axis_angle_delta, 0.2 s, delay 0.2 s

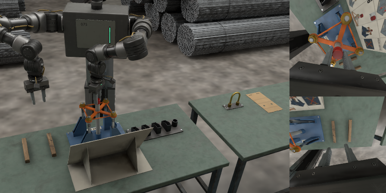R 428 -271 328, 0 0 -100, 51 -86 0, 42. L 341 20 283, 0 0 -100, 94 -35 0, 31. Base. Camera 1771 155 1230, -84 7 -54, 5 100 7

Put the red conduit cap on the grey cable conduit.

right position: 0.0 0.0 0.0
left position: 0.0 0.0 -1.0; rotation: 0.70 -0.44 0.56 0.1; gripper: 0.0
base: 0.0 0.0 0.0
